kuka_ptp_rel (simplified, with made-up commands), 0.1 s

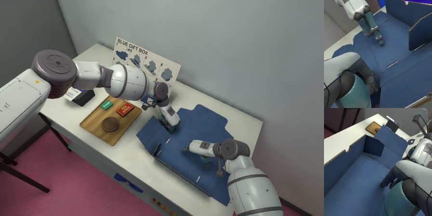R joints 57 36 -60 83 87 -63 -56, 671 -92 19, 1 2 -100, 6 100 2, 82, tips 21 -14 151, 22 122 155, 8 54 93. L joints 93 25 -121 62 -40 44 98, 755 111 -4, 1 8 -100, 2 100 8, 6, tips 24 -23 133, 30 -44 90, 8 -55 93. Torso joints 553. Camera 264 -98 883, 53 28 -80, 54 -84 7

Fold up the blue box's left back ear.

R: GRIP(67.0)
L: PTP_REL {A1 -0.25, A2 0.01, A3 0.45, A4 -0.24, A5 0.30, A6 0.36, A7 -0.53}
L: GRIP(5.2)
